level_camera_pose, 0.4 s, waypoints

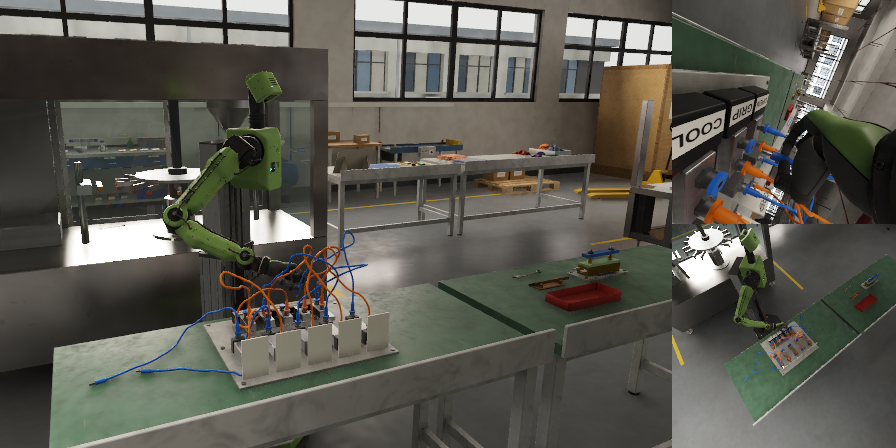R -110 658 1727, 64 35 -68, 72 2 69, 0, tips 17 35 106, 21 55 108, 7 46 62, -10 44 55. Base. Camera 1629, 0 24 97, 100 -1 0
R472665682564535432572502569000t500500500i500500500m500500500r500500500 B500500500

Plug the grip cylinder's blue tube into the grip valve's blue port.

R473665682564535431573502569000t502513493i500487492
